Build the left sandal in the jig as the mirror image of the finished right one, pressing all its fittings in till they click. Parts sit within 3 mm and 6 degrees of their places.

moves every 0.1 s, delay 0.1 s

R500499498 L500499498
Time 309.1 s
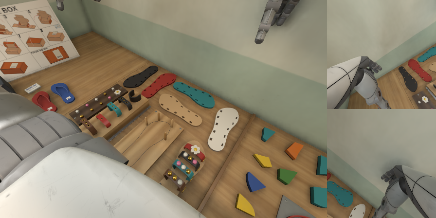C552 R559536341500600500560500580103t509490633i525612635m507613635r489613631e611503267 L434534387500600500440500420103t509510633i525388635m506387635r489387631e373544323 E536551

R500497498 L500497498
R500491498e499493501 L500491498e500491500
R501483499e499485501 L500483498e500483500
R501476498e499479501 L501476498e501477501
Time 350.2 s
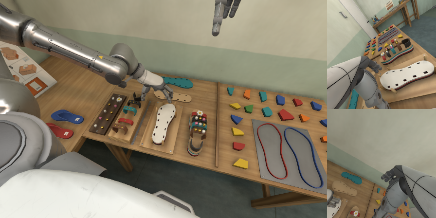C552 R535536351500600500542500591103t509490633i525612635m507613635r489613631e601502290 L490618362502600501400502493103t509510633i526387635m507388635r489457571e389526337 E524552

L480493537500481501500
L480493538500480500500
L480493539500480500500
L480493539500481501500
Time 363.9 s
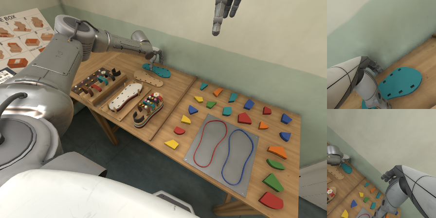C552 R534536351500600500542500591103t509490633i525612635m507613635r489613631e600502289 L489637450501600502447502415087t510501634i525397636m507397635r489456571e431552359 E524552

hold
hold
L500506498i500501500m500502500
L500514499501500500500t501496500i500504500m500505500
L501517498
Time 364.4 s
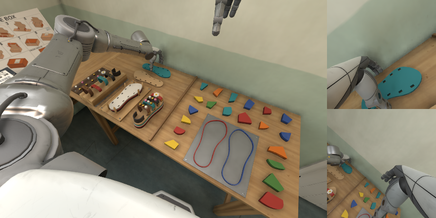C552 R534536351500600500542500591103t509490633i525612635m507613635r489613631e600502290 L489639450501600502447502415087t510501634i525398636m507398635r489456571e432554359 E524552

L501514498i500504500m500505500
L500508498t501497500i500504500m500505500
Lt501496500i500504500m500505500
Li500504500m500505500
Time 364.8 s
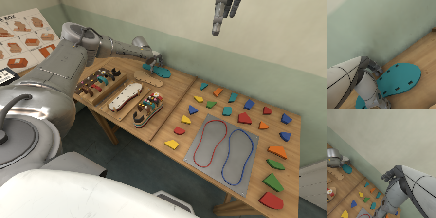C552 R534536351500600500542500591103t509490633i525612635m507613635r489613631e600502290 L489644451501600502447503415077t511497634i525403636m507405635r489456571e433557359 E524552

Lt501495500i500504500m500505500
Lt501495500i500504500m500505500
Li500504500m500505500
L501500498t501494500i500504500m500505500
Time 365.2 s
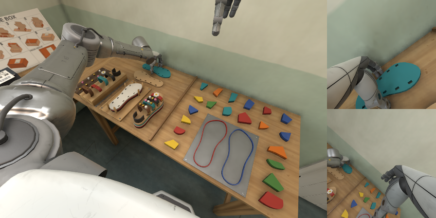C552 R534536351500600500542500591103t509490633i525612635m507613635r489613631e600502290 L489644451501600502447502415070t511496634i525408636m507411635r489456571e433557359 E524552

L501500498501500500500t501493500i500504500m500505500
Li500504500m500505500
Lt501493501i500505500m500505500
Lt501493501i500505500m500505500
